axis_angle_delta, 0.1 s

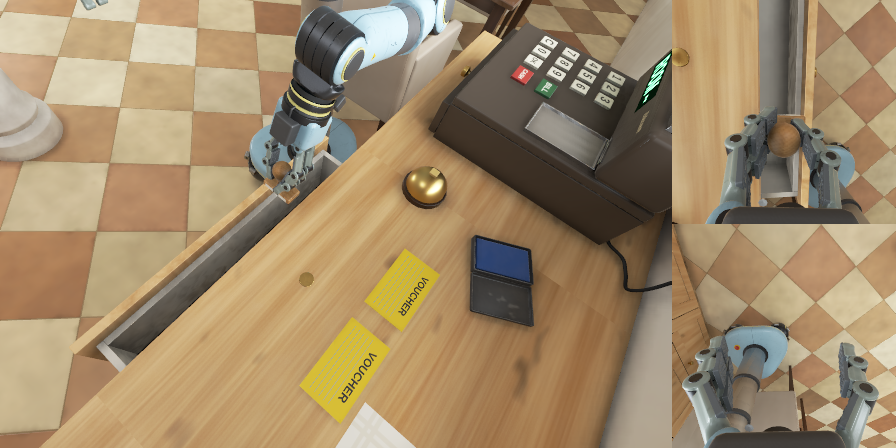R 516 -241 259, 0 0 -100, 0 -100 0, 104. L 564 365 237, 33 -9 -94, -2 -100 9, 20. Camera 797 598 702, -44 -20 -88, -62 77 13

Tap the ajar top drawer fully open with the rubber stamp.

right position: 0.0 0.0 0.0
left position: 0.2 -0.7 -0.5; rotation: -0.45 -0.17 -0.88 0.4; gripper: 0.0
